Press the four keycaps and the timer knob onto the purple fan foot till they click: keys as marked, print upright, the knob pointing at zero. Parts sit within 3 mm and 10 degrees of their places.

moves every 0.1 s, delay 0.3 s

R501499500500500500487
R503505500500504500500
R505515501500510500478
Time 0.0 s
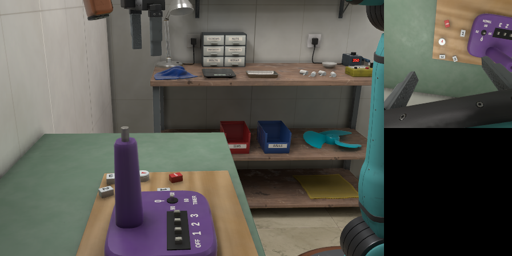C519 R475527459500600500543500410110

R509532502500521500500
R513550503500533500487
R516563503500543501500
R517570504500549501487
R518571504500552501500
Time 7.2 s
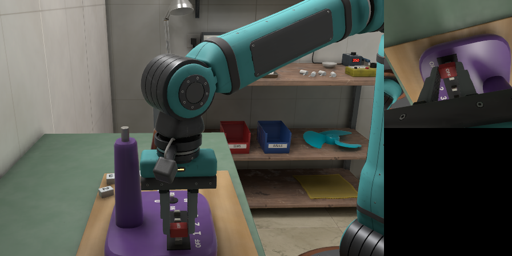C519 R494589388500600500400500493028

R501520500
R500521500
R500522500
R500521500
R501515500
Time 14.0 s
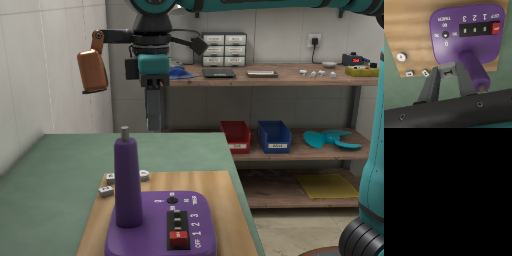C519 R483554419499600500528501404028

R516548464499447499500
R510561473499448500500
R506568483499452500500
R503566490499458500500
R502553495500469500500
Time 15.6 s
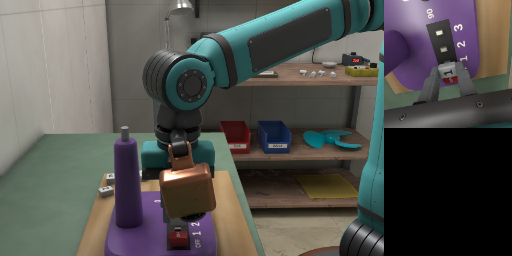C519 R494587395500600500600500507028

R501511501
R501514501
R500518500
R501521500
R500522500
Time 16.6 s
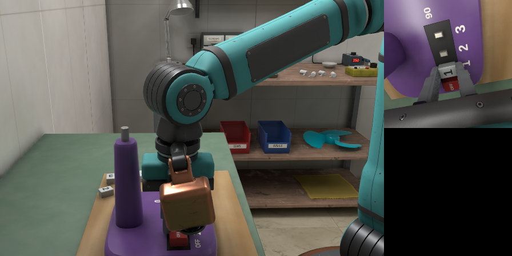C519 R494593395500600500600500507028

R501497501
hold
hold
hold
R501497501500500501518
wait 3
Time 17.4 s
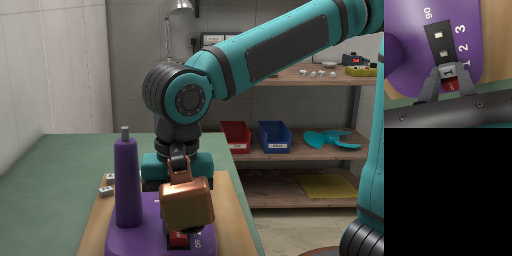C519 R494593395500600500600500507028

R500494497500502500500
R499483493500506500500
R492473486500512500500
R480465479500519500500
R465464476500527500500
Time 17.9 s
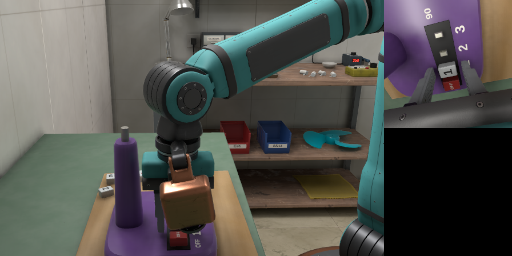C519 R494592395499600500600501506046

R453465479500535500500
R446469489500542500500
R443472503500547500500
R444478519500551500500
R447483534500553501500
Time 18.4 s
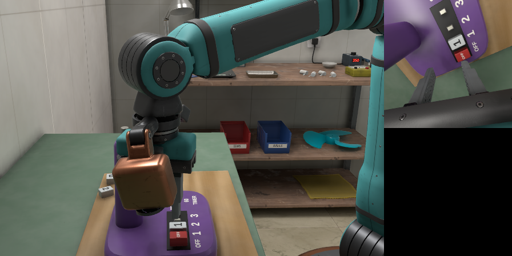C519 R484580387500600500598500478046

R454490548500553501500
R463497558500553501500
R472504566500553501500
R479510571500553501500
R485516572500553500500
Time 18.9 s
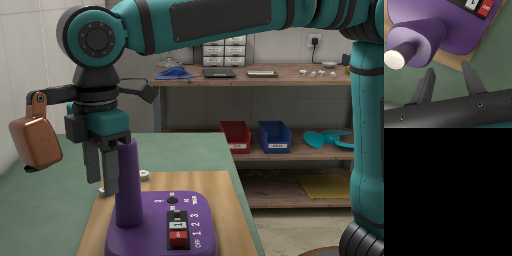C519 R462571395500600500560500420046

R490521572500553500500
R494527568501553500500
R497532562501553500500
R500536551501552501500
R502539540501549501500
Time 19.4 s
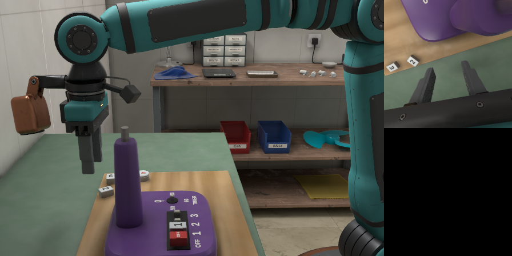C519 R453576422500600499490499401046

R503535528501541500500
R502528518501531500500
R502518509501520500500
R502509504
hold
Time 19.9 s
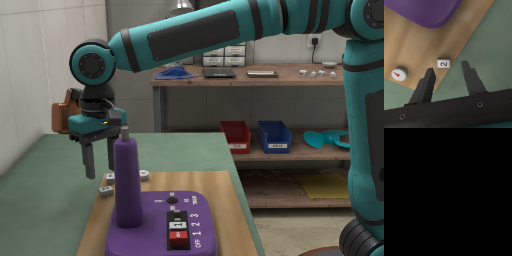C519 R452590442500600499428500431046

hold
hold
R501505500
R502512500
R502517500500501500500
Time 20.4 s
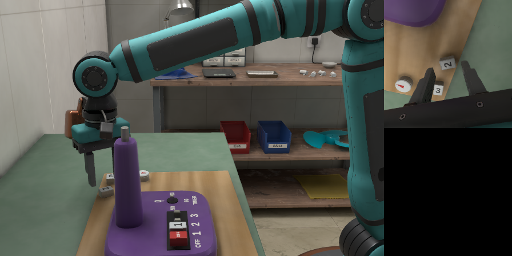C519 R452595445500600500417500445046

R502517499
R501512499
hold
R501502500
hold
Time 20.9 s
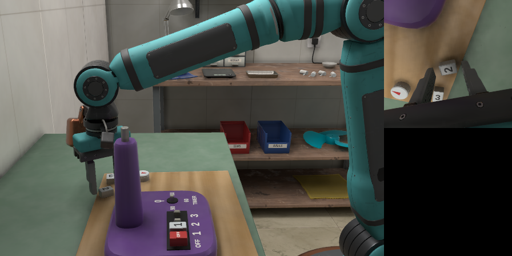C519 R453600445500600500416500445046

R501499500500500500460
R501499500500500500460
R501499500500500500461
hold
hold
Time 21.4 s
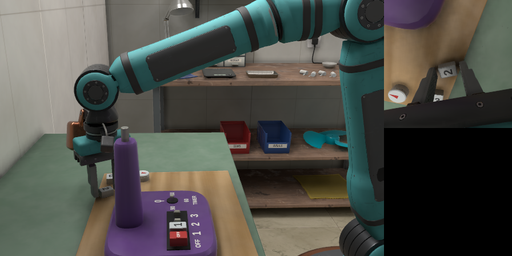C519 R453602445500600500416500445030

hold
R505489497500494500500
R509478494500487500500
R517460489500476501500
R523447485500466501500
R528438482500457500500
R531435480500452500500
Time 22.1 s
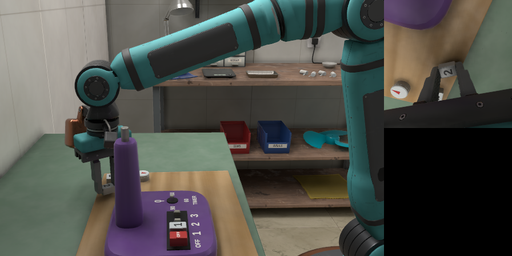C519 R454598444500600500421500439028

R532435478500449500500
R535437475500448500500
R538441471500447499500
R542446466500447499500
R545455460500447499500
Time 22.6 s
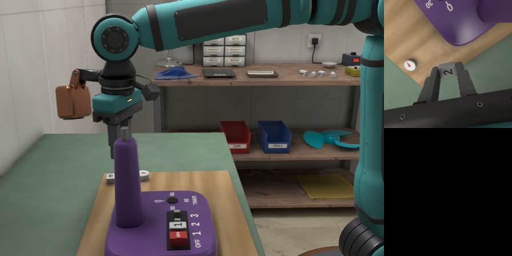C519 R465574436499600500471500404028

R546465454500447499500
R545479450499447499500
R541492447499447499500
R534509450499447499500
R526525455499447500500
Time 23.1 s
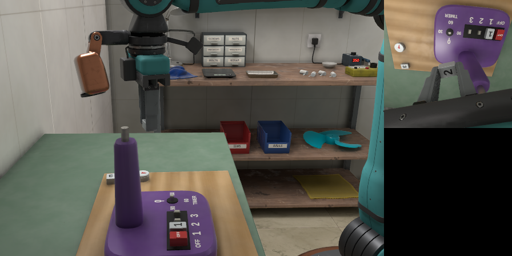C519 R482555421499600501544501410028

R517545466500449500500
R510560477500452500500
R505569489500458499500
R502568498499465499500
R501556503499474500500
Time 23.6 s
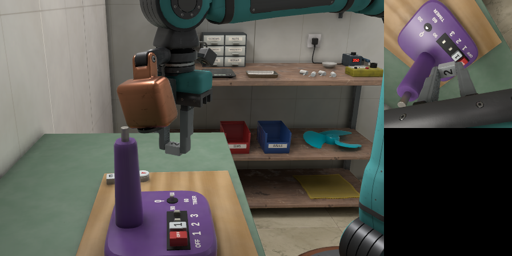C519 R493562403499600501593501464028

R501540505499483500500
R501522504500491500500
hold
hold
hold
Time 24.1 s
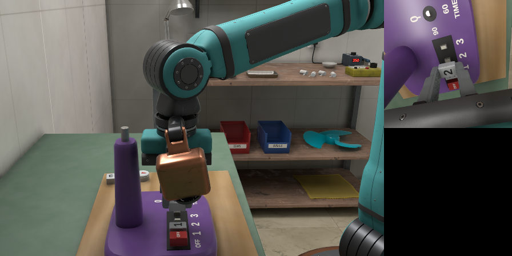C519 R493586402500600500600500505028

hold
R501503500
R501506500
R501509500
R501509501
R501512501
R501515501
